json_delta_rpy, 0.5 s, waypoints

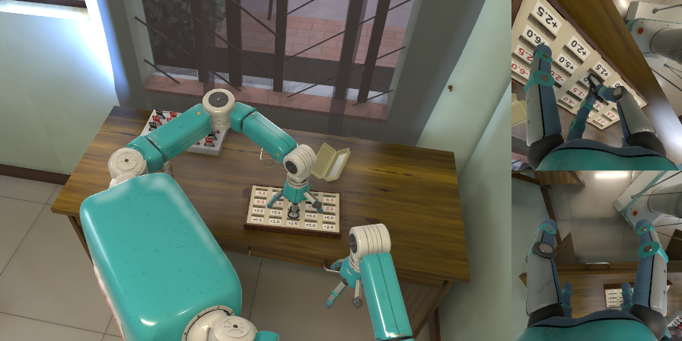R 397 -278 181, 0 0 -100, 0 100 0, 126, tips 0 -73 123, 72 0 123, 0 72 123, -72 0 123. L 466 56 85, 0 0 -100, -63 -78 0, 0, tips 0 6 123, 79 0 121, 0 -7 123, -75 0 122. Base. Camera -80 -592 1197, 35 56 -75, 85 -53 0

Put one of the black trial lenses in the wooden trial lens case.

{"right": {"position": {"x": -0.3, "y": 0.1, "z": 0.1}, "index": {"index_x": -0.1, "index_y": 0.0, "index_z": 0.0}}, "left": {"position": {"x": -0.3, "y": 0.2, "z": -13.8}, "thumb": {"thumb_x": 0.0, "thumb_y": -8.5, "thumb_z": -4.7}, "index": {"index_x": -0.3, "index_y": 0.0, "index_z": 0.1}, "middle": {"middle_x": 0.0, "middle_y": 10.5, "middle_z": -6.3}, "ring": {"ring_x": -0.7, "ring_y": 0.0, "ring_z": -0.4}}, "base": {"forward": -0.3, "left": 0.0, "turn_left": 0.0}}
